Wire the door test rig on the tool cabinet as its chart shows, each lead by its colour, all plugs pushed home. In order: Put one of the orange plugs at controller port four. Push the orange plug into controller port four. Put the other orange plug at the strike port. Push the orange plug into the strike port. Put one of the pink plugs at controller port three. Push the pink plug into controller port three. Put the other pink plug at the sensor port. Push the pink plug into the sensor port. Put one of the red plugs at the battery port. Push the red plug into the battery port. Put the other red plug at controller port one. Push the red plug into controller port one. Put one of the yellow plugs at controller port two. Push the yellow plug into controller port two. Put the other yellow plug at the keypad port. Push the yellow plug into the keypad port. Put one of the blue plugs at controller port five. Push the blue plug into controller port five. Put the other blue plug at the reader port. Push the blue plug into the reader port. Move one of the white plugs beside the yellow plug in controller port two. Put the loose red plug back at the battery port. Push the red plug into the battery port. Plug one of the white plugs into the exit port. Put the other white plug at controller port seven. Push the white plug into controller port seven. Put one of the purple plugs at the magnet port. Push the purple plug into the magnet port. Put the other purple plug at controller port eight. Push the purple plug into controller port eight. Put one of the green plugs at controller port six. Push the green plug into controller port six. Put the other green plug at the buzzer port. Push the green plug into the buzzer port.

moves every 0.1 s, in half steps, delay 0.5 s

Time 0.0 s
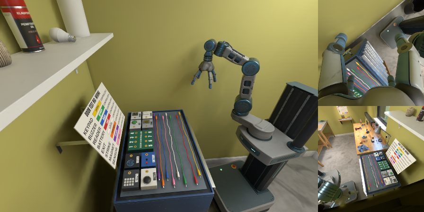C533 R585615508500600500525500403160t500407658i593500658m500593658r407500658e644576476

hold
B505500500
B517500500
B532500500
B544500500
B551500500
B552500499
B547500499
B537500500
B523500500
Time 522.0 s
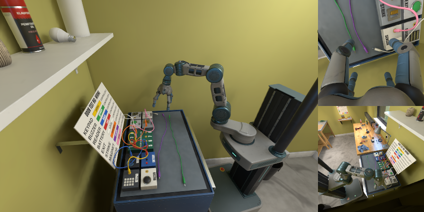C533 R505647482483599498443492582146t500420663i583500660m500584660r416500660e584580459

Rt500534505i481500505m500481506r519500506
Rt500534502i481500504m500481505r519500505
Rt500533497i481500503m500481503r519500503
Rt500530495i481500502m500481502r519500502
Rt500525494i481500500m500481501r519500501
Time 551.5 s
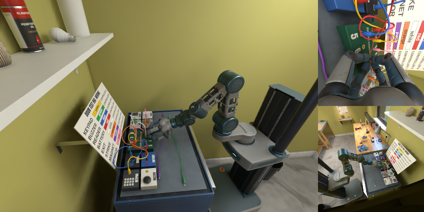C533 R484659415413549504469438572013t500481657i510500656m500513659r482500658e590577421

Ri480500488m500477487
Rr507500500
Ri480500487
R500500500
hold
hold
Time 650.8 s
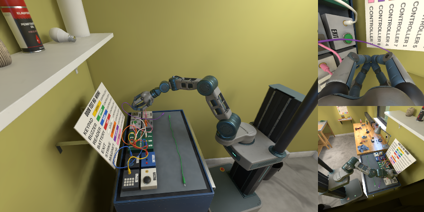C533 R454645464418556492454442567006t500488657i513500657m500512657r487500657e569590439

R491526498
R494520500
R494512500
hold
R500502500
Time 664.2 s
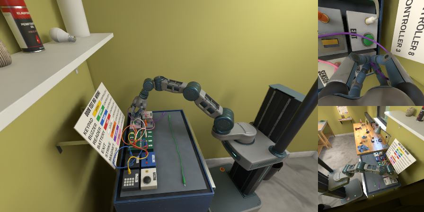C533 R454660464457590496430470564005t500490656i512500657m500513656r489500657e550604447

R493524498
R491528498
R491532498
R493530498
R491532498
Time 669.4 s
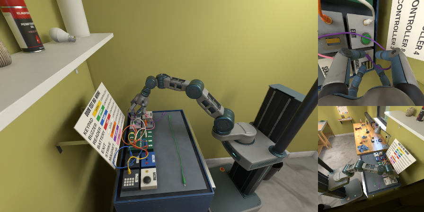C533 R455654464452588495432466564042t500468658i530500657m500530658r469500658e553599446

R537444498500496506500
R552460492504494501500
R568478485506490492500
R579490478508488485500
R582496481510488483500
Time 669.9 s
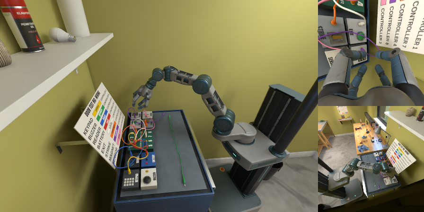C533 R460636465442581495436459565041t500470658i530500657m500530658r471500657e562591444

R578498482508488485500
R564498484507490488500
R545500491503492489500
R522502496502496493500
hold
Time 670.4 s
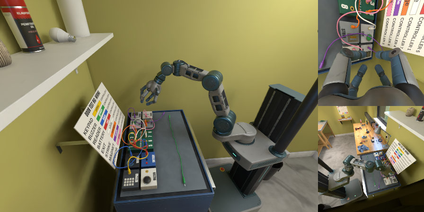C533 R477629462446584495430458558041t500470658i530500657m500530658r471500657e574583439

hold
hold
hold
R502512508504492491500t500506500i492500500m500495500r508500500
R507528519509480481500i490500500r510500500
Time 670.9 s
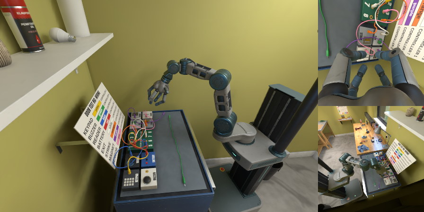C533 R489628460452588496423461551041t500470658i530500657m500530658r471500657e583579434

R510552535516466467500t500506499i495500500m500495500r504500500
R513568546519454457500t500506499i495500500m500495500r505500500
R516576556519444455500m500495500e420558556
R522576564516438460500t500503499i495500498m500495498r505500498
R529568573513436473500t500510495i484500492m500484492r516500492
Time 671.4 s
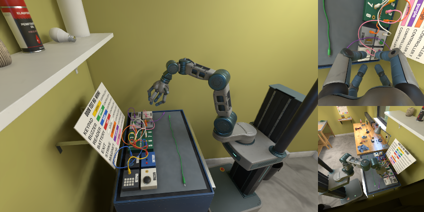C533 R490630460457590496419464547036t500473658i527500657m500528658r474500657e581580435

R533556574511438487500t500503499i494500498m500494498r505500498
R530550562504452493500t500507497i489500495m500488495r511500495
R521546546500470492500t500508495i486500492m500486492r514500492
R510534528498486492500t500496503i508500504m500506504r492500504
R503520510498494494500m500508504
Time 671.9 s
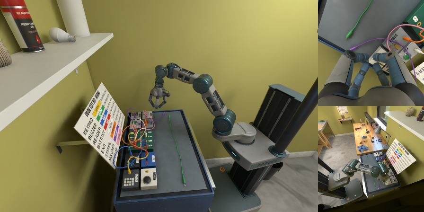C533 R495649475492600499400492498021t500480657i519500657m500520657r481500657e564591447

Rt500494504
hold
R500500500
hold
hold
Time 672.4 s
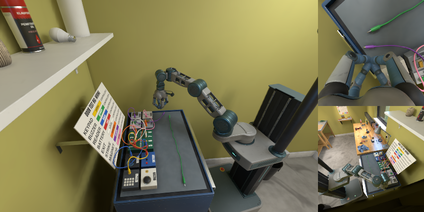C533 R501660488499600499406499467010t500485655i512500654m500514655r488500654e560603457

hold
R510508497502498499500t500497500i503500500m500503500r497500500
R519518495502496499500
R528528488500494500500
R532534489500494500500
R523534494
R511528495
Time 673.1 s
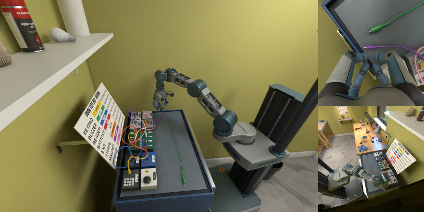C533 R501661487500600499406500466019t500481657i519500657m500519657r481500657e559604457

R504520499
R502512499
R502506499
hold
hold
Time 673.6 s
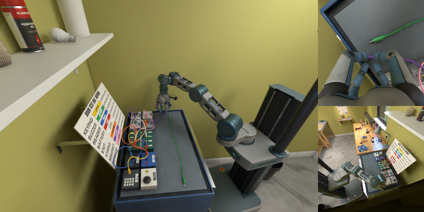C533 R507668485499600500407500463025t500478658i522500658m500522657r478500657e562612454

hold
R498500501t500505500i495500500m500496500r505500500
R496500499
Rt500505500i495500500m500496500
Rt500505500i495500500m500496500r505500500
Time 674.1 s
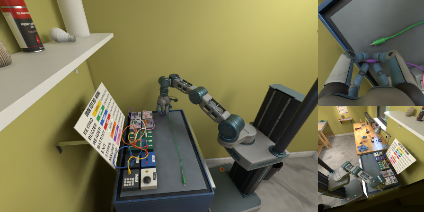C533 R508671485500600500407500463025t500478657i522500658m500522657r478500657e562615454

Rt500505500i495500500m500496500r505500500
Rt500501500i495500500m500495500r501500500
Rt500501499i498500499m500499500r502500499
Rt500506497i492500495m500493496r509500495
Rt500507497r510500495
Rr508500497
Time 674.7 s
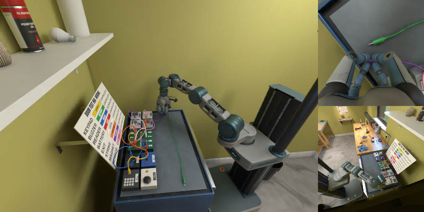C533 R507671485500600500407500463014t500484658i516500658m500517657r483500658e562615454

R500500500i493500497m500494497r507500497
R500498500t500505497i492500496m500493496r509500496
R500496500t500506497i491500496m500491496r510500495
R500494500t500507496i489500494m500490495r511500494
hold
Rt500508496i487500493m500488494r513500493
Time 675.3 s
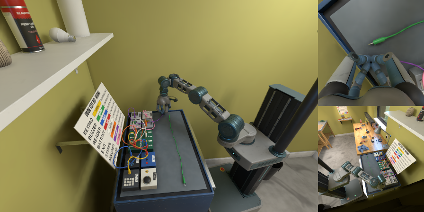C533 R507671485500600500407500463007t500488657i512500656m500514656r486500656e562614454

Rt500509495i486500492m500487493r514500492
Rt500510495i485500491m500486492r516500491
Ri484500491m500485492r517500491
R500496500t500511494i482500490m500483491r518500490
R500490500t500512493i481500489m500482490r519500489
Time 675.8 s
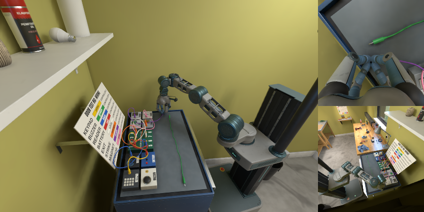C533 R507670485500600500407500463007t500488656i512500656m500514656r487500657e562614454

R500474500t500513493i480500488m500481489r520500488
R499452496501504502500t500514492i479500487m500480488r521500487
R496428487499512511500i478500486m500479487r522500486
R491412476498524521500t500515491i477500485m500478486r523500485
R486404464494536531500t500516490i476500484m500477485r524500484
R483404453489544536500t500517490i475500483m500476484r525500483
R477408448484548540500i474500483m500475484r526500483e555436451
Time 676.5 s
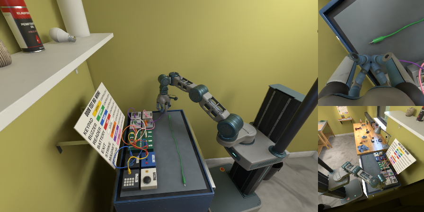C533 R507666485500600500407500463007t500488657i512500657m500513656r487500657e562611454

R472412444482546538500t500518490i473500482m500474483r527500482e549448453
R462420440481542535500t500519489i472500481m500473482r528500481e537462454
R455428436480536533500t500519488i471500480m500472481r529500480e527474457
R450432431480532531500t500520487i470500479m500471480r530500479
R448436432477530529500t500521487i469500478m500470479r531500478
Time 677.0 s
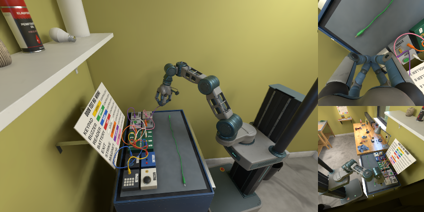C533 R503642476476597498403476492007t500488656i512500657m500513656r487500657e572592445

R446436432477530527500t500521486i468500477m500469478r532500477
R446436432475528528500t500522486i467500476m500468477r533500476
R445436430475526528500t500523485i466500475m500467476r534500475
R445438428477526527500i466500474m500467475r535500474
R444446426480522526500t500524484i465500473m500466474r536500473
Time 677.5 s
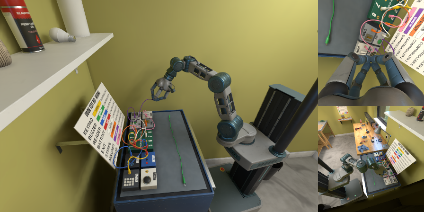C533 R491622459447585496419451531006t500488657i512500657m500513656r487500657e582583433

R440454421488518522500t500525483i464500471m500465472r536500471
R436462418493516519500i463500470m500464471r537500470
R433470415499514517500t500526482i462500469m500463470r538500469
R436480418500514516500
R439488424502512516500t500527480i461500467m500462468r540500467
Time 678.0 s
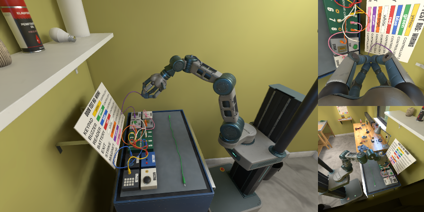C533 R476605440427569494443445561006t500488657i512500657m500513656r487500657e584581423

R449510446501510512500
R464542477502510508500e488520466
R481572505502508506500e506514478
R496590524501506504500e514508490
R517592533e528500496
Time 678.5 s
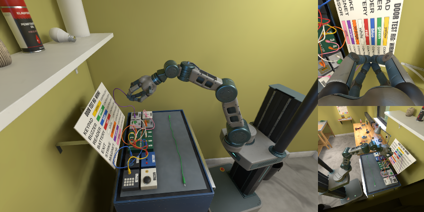C533 R460597419417556500461442571006t500488657i512500657m500513656r487500657e581583410

R542580532502504499500e542494493
R568562527502506499500
R589548521
R595548519499504498500
R589556514499504498500
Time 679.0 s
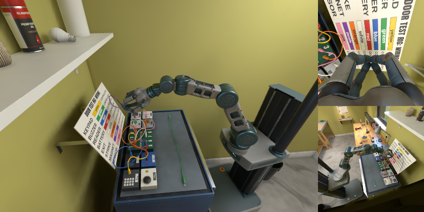C533 R454612417415552506469440573006t500488656i512500657m500513656r487500657e580587403

R572566507
R555572503
R534570501
R514564498
R503558497
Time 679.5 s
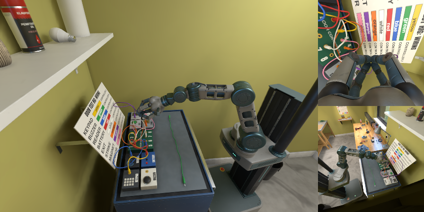C533 R474627424415551510472439574006t500488656i512500657m500513656r487500657e596582400

R499552496
R499544496
R499530496
R499518498
R500506500
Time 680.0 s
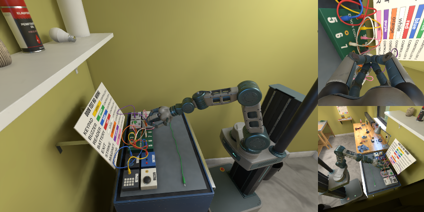C533 R484645424415552510472439574006t500488656i512500657m500513656r487500657e603581399

hold
hold
hold
hold
R498506499
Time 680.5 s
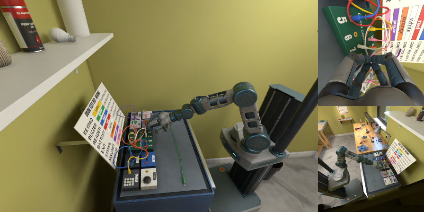C533 R484653423415552510472439574006t500488656i512500657m500513656r487500657e599583400

R496512499
R491520498
R491522498
R489520499
R487516499
R486510502
R487506504
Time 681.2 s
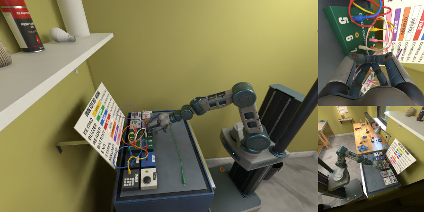C533 R483655423415552510472439574006t500488656i512500657m500513656r487500657e598584400

R488502508
R488500508
R490502507
R491502507498500501500
R495502505
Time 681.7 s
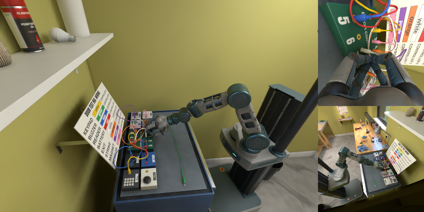C533 R480660423415552510472439574006t500488656i512500657m500513656r487500657e594586401

R497500503
hold
hold
hold
R502502499
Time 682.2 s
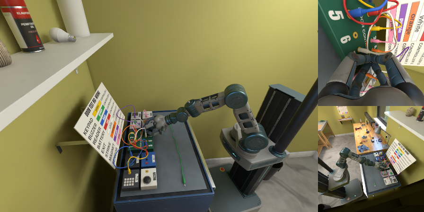C533 R477660425415552510472440575006t500488656i512500657m500513656r487500657e591587402

R502506499
R502506499
R504506501
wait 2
R502504499t500509493r521500486
Rt500491500i474500483m500475484r493500500
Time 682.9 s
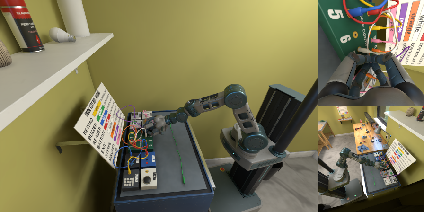C533 R477660425415552510472440575006t500488656i512500657m500513656r487500657e591587403

Rt500488499m500475483
Rt500486500r493500499
Rt500497501r495500500
Rt500505501r500500501
hold
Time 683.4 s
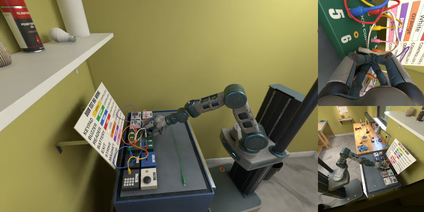C533 R477661425415551510473440575007t500488656i512500657m500513656r487500657e591587403

hold
hold
hold
R504500501
R508498500501500498500
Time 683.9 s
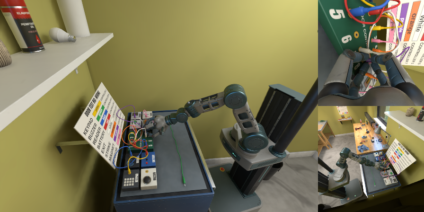C533 R477661425415551510472440575015t500480656i512500657m500513656r480500656e591587403

R510496499501500496500
R512496499498500494500
R515496500498500494500
R515496500
R512498499499500496500
R508500500
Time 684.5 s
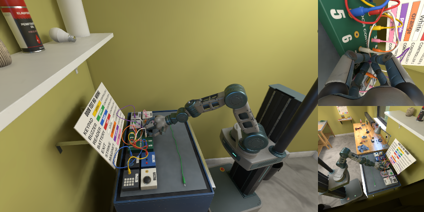C533 R478660425415552510472439575012t500482656i512500657m500513656r481500657e591587403

R506500500
hold
hold
hold
hold
